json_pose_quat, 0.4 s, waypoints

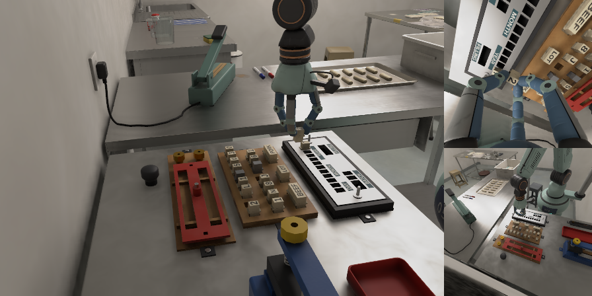R 356 -176 88, -5 0 -100, 99 10 -5, 11, tips 0 -26 150, 7 4 145, -6 4 144. Base. Camera 560 527 420, -6 -89 -46, -100 8 -3
{"arm": {"position": [0.356, -0.176, 0.088], "rotation": [0.017, -0.669, -0.743, 0.016], "gripper": 0.011, "thumb": [0.000, -0.026, 0.150], "index": [0.007, 0.004, 0.145], "middle": [-0.006, 0.004, 0.144]}, "base": [0.000, 0.000, 0.000]}

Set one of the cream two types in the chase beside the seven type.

{"arm": {"position": [0.326, -0.197, 0.075], "rotation": [0.022, -0.669, -0.742, 0.024], "gripper": 0.000, "thumb": [0.000, -0.020, 0.148], "index": [0.001, 0.001, 0.141], "middle": [0.000, 0.001, 0.141]}}
